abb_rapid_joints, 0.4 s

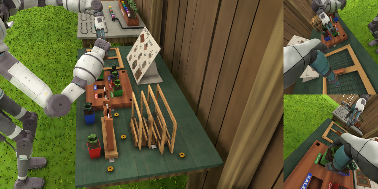R joints 63 19 -45 104 64 -84 -31, 611 93 108, -1 1 -100, 1 100 1, 49, tips 22 22 153, 34 91 154, 9 92 154. L joints 85 75 -67 92 117 -70 -71, 642 454 176, 0 0 -100, -17 98 0, 119, tips 22 14 152, 30 -130 154, 6 -130 154. Torso joints 463. Base. Camera 570 -1377 939, 18 79 -58, 98 -20 3
T_ROB_R: MoveAbsJ [63.5,18.9,-45.4,104.0,64.5,-84.2,-31.2], vmax, fine, tool0;
T_ROB_R: g_MoveTo 48.8;
T_ROB_R: Set_thumb [21.6,22.3,152.7];
T_ROB_R: Set_index [34.0,91.0,154.3];
T_ROB_R: Set_middle [9.2,92.0,153.9];
T_ROB_L: MoveAbsJ [85.4,74.6,-66.9,92.4,117.2,-70.1,-71.2], vmax, fine, tool0;
T_ROB_L: g_MoveTo 119.0;
T_ROB_L: Set_thumb [21.6,13.6,151.9];
T_ROB_L: Set_index [29.9,-129.7,153.6];
T_ROB_L: Set_middle [5.8,-130.2,154.5];
Set_torso [463.3];
Set_base [0.0,0.0,0.0];

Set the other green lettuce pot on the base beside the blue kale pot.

T_ROB_R: MoveAbsJ [61.7,19.0,-46.1,102.5,62.9,-81.8,-32.1], vmax, fine, tool0;
T_ROB_R: g_MoveTo 34.0;
T_ROB_R: Set_thumb [23.4,31.3,151.7];
T_ROB_R: Set_index [33.5,85.2,153.4];
T_ROB_R: Set_middle [8.9,88.2,153.0];
Set_base [0.2,-0.1,0.0];
